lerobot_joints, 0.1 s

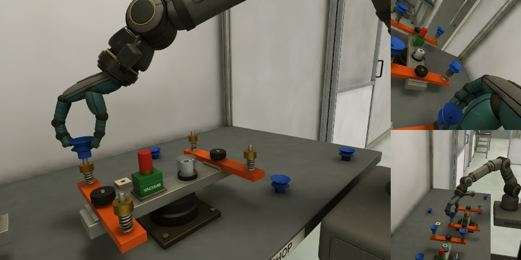R joints -44 28 -1 83 19 28 -16, 445 431 156, -2 16 -99, 67 74 11, 31, tips 12 18 104, 17 62 105, 3 63 105. Torso joints 519. Base. Camera 58 506 247, 76 -61 -23, -63 -77 -6
{"j1.pos": -44.2, "j2.pos": 27.5, "j3.pos": -0.7, "j4.pos": 83.1, "j5.pos": 19.1, "j6.pos": 27.8, "j7.pos": -15.8, "grip.pos": 39, "thumb_x.pos": 12.0, "thumb_y.pos": 18.4, "thumb_z.pos": 104.2, "index_x.pos": 17.4, "index_y.pos": 61.7, "index_z.pos": 105.1, "middle_x.pos": 3.2, "middle_y.pos": 62.7, "middle_z.pos": 105.1, "t1.pos": 519.1, "forward.pos": 0.0, "left.pos": 0.0, "turn_left.pos": 0.0}

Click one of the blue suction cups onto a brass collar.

{"j1.pos": -43.7, "j2.pos": 28.7, "j3.pos": -0.3, "j4.pos": 82.6, "j5.pos": 19.4, "j6.pos": 27.2, "j7.pos": -16.4, "grip.pos": 20, "thumb_x.pos": 12.7, "thumb_y.pos": 31.4, "thumb_z.pos": 101.3, "index_x.pos": 17.0, "index_y.pos": 53.8, "index_z.pos": 103.8, "middle_x.pos": 3.4, "middle_y.pos": 58.1, "middle_z.pos": 104.1, "t1.pos": 519.1, "forward.pos": 0.0, "left.pos": 0.0, "turn_left.pos": 0.0}
